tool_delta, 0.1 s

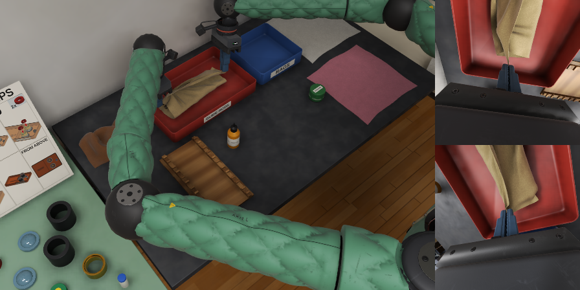R 21 1026 1062, -5 96 -28, -47 23 85, 2. L -183 1029 913, 0 100 0, 63 0 -78, 1. Base. Camera 1091, 0 81 59, 100 0 0

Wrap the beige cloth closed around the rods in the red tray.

R499497507503499499498 L500502503500500500502 B500500500
